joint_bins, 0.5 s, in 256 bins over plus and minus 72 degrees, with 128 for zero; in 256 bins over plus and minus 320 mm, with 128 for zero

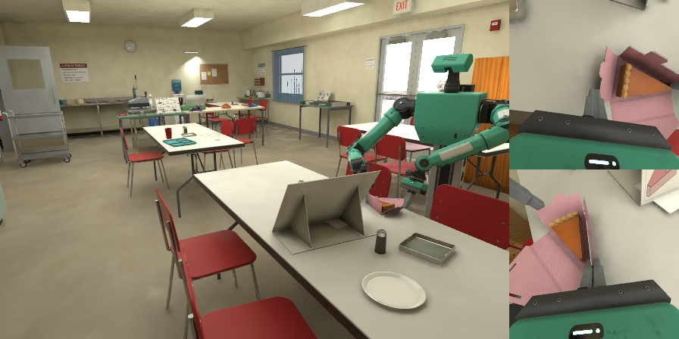R joints 35 32 -41 84 -118 52 -25, 706 -160 773, 46 54 -71, 77 -64 1, 1. L joints 87 16 -115 77 -108 46 51, 723 34 798, 39 -15 -91, -37 -93 0, 0. Torso joints 620. Base. Camera 2226 510 1394, -69 -67 -27, -69 72 -2

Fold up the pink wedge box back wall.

128 128 128 128 128 128 128 0 128 128 128 130 124 127 132 1 128 128 128 128
